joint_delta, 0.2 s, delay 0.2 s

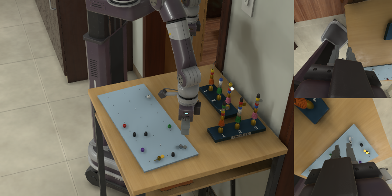R joints 34 67 19 62 1 31 -54, 455 -458 875, 0 1 -100, 31 -95 -1, 23. L joints -40 21 65 92 5 1 64, 256 23 908, -1 0 -100, 48 -88 -1, 26. Torso joints 856. Camera 889 -1619 1937, -36 71 -60, 89 46 1

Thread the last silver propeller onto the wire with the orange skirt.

R529560474438493523477500 L501500501500500500499500
